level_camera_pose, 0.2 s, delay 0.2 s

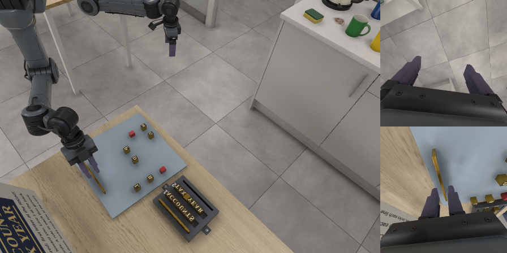R -271 872 435, 27 91 -32, 76 0 65, 22. L -34 858 1102, 0 100 0, -23 0 97, 94. Base. Camera 932, 6 80 59, 100 -7 0
R432718359527591468576500565022 L492714526500600500477500597094 B500500500

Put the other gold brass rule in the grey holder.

R432724359527591468576500565022 L491714525
